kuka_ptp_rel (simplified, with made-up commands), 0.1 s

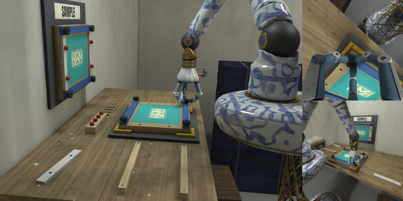R joints 73 39 29 122 -40 28 -113, 316 -282 51, 0 1 -100, -17 99 1, 20, tips 0 -19 132, 15 6 132, -16 11 132. Torso joints 572. Base. Camera 327 920 384, 11 -96 -27, -99 -12 3

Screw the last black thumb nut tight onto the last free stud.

PTP_REL {A1 -2.35, A2 -0.59, A3 -2.74, A4 0.00, A5 3.49, A6 -1.02, A7 8.77}
GRIP(5.5)
